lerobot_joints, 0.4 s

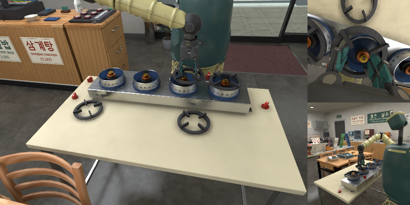R joints 121 34 69 129 -70 -73 87, 518 -27 171, -1 0 -100, 0 -100 0, 61. Torso joints 523. Base. Camera 1365 30 665, -75 -22 -62, -23 97 -6
{"j1.pos": 121.2, "j2.pos": 34.2, "j3.pos": 69.1, "j4.pos": 128.8, "j5.pos": -70.4, "j6.pos": -73.1, "j7.pos": 86.9, "grip.pos": 54, "t1.pos": 523.1, "forward.pos": 0.0, "left.pos": 0.0, "turn_left.pos": 0.0}

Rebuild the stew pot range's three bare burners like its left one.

{"j1.pos": 121.5, "j2.pos": 36.3, "j3.pos": 67.5, "j4.pos": 131.6, "j5.pos": -71.9, "j6.pos": -72.2, "j7.pos": 87.4, "grip.pos": 45, "t1.pos": 523.2, "forward.pos": 0.1, "left.pos": 0.1, "turn_left.pos": 0.0}
